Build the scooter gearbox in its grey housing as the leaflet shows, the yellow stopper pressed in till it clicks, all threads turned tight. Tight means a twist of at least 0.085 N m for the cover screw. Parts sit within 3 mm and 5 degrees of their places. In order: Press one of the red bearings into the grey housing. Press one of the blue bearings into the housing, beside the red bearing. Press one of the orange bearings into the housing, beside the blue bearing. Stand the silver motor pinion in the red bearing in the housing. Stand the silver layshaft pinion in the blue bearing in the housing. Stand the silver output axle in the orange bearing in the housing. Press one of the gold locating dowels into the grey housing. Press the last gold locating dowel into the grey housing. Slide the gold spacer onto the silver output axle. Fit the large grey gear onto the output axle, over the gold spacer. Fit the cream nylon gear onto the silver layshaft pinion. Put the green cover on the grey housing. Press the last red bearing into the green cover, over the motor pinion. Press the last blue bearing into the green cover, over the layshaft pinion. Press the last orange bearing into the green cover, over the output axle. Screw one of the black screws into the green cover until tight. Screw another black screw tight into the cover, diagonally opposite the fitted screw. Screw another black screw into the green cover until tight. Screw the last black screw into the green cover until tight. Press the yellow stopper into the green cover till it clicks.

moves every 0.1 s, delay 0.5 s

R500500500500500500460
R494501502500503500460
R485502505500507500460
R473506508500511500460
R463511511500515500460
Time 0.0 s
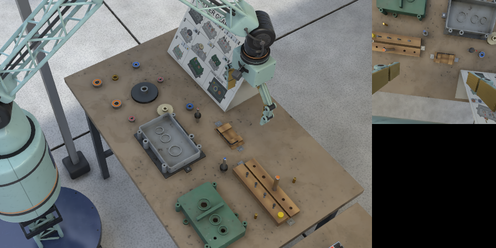C553 R551824517500600500445500583176e455671506

R458515512500517500460
R456517513500518501460
R457518513500518501460
R458518513500518501460
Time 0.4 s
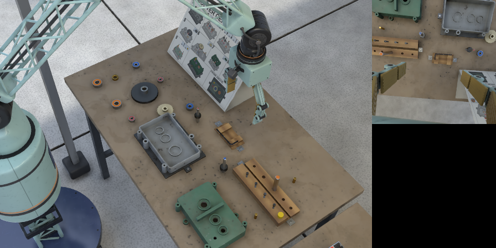C553 R547824519500600500451500587143e454670506

R457518513500518501465
R458518512501518502500
R457518513501518502500
R458518513501518502500
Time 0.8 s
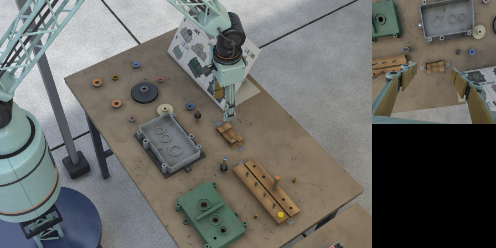C553 R529831524501600500475501597089e446664509

R457518513500518501500
R457518513500518501500
R457518513501518502500
R458518513501518502500
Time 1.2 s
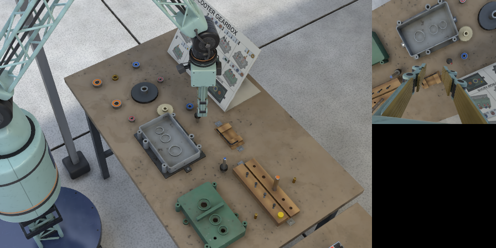C553 R513838528502600500498500600046e441660513

R458518512501517502500
R457518513500518501500
R458518512500518501500
R458518513501518501500
